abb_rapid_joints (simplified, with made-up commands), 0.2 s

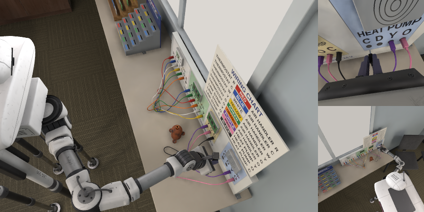R joints 69 98 -100 94 -97 35 20, 895 -180 874, 70 15 -70, 20 -98 0, 11. Torso joints 569. Base. Camera 609 -462 1850, 6 52 -85, 99 -12 0
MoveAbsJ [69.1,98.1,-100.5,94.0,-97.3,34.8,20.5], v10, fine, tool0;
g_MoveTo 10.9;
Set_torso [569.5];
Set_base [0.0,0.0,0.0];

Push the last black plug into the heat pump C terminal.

MoveAbsJ [68.5,98.1,-100.5,93.6,-97.6,34.9,21.0], v20, fine, tool0;
g_MoveTo 0.0;
Set_base [0.3,0.0,0.0];
